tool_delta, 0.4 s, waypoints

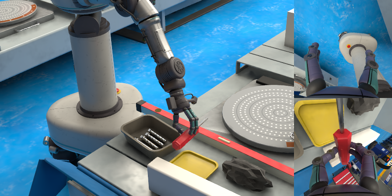R 64 701 995, 21 77 -60, 72 -54 -44, 18, tips 0 -14 95, 8 16 97, -8 15 96. L -11 584 1759, 0 100 0, 3 0 -100, 83, tips 0 50 96, 8 -49 97, -8 -49 97. Camera 877, -3 51 86, 100 6 0

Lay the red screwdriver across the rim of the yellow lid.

R487488522503493509486t500518490i500484494m500485494 L500500500
